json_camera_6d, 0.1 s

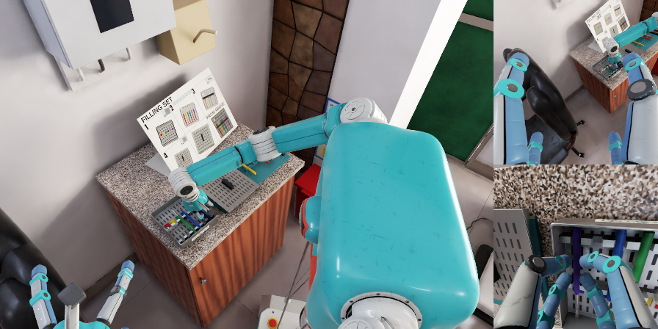R -162 166 1195, 17 52 84, -99 11 13, 19, tips 0 -16 123, 16 0 123, 0 16 123, -16 0 123. L -215 188 439, -32 -23 92, 75 -65 10, 126, tips 0 73 123, 73 0 123, 0 -73 123, -73 0 123. Base. Camera 1792, 1 -68 -74
{"right": {"position": [-0.162, 0.166, 1.195], "rotation": [0.027, 0.845, -0.535, -0.985, 0.114, 0.130], "gripper": 0.019, "thumb": [0.000, -0.016, 0.123], "index": [0.016, 0.000, 0.123], "middle": [0.000, 0.016, 0.123], "ring": [-0.016, 0.000, 0.123]}, "left": {"position": [-0.215, 0.188, 0.439], "rotation": [-0.577, -0.721, -0.384, 0.750, -0.654, 0.098], "gripper": 0.126, "thumb": [0.000, 0.073, 0.123], "index": [0.073, 0.000, 0.123], "middle": [0.000, -0.073, 0.123], "ring": [-0.073, 0.000, 0.123]}, "base": [0.000, 0.000, 0.000]}

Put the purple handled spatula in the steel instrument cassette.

{"right": {"position": [-0.164, 0.165, 1.196], "rotation": [0.013, 0.849, -0.528, -0.986, 0.098, 0.132], "gripper": 0.011, "thumb": [0.000, -0.013, 0.123], "index": [0.014, 0.000, 0.123], "middle": [0.000, 0.013, 0.123], "ring": [-0.013, 0.000, 0.123]}, "left": {"position": [-0.215, 0.188, 0.439], "rotation": [-0.577, -0.721, -0.384, 0.751, -0.654, 0.098], "gripper": 0.126, "thumb": [0.000, 0.073, 0.123], "index": [0.073, 0.000, 0.123], "middle": [0.000, -0.073, 0.123], "ring": [-0.073, 0.000, 0.123]}, "base": [0.000, 0.000, 0.000]}
